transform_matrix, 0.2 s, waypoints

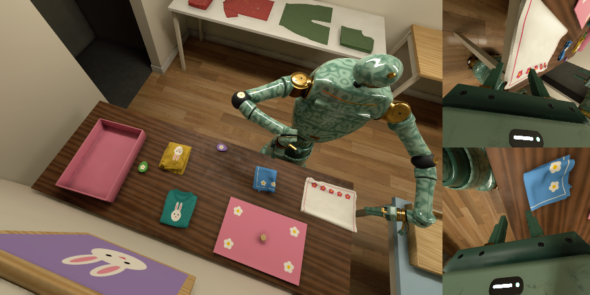R 374 -232 163, -1 0 -100, 100 -1 -1, 40. L 487 365 50, -2 -72 -70, -1 -70 72, 53. Base. Camera 883 -427 1124, -42 -9 -90, -31 95 5
right matrix: 0.009 1.000 -0.005 0.374 1.000 -0.009 0.001 -0.232 0.001 -0.005 -1.000 0.163; gripper: 0.040
left matrix: 1.000 -0.006 -0.015 0.487 -0.015 -0.697 -0.717 0.365 -0.007 0.717 -0.697 0.050; gripper: 0.053
base: 0.000 0.000 0.000

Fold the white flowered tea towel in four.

right matrix: 0.009 1.000 -0.008 0.374 1.000 -0.009 0.001 -0.232 0.001 -0.008 -1.000 0.162
left matrix: 1.000 -0.005 -0.017 0.487 -0.016 -0.696 -0.718 0.365 -0.008 0.718 -0.696 0.048
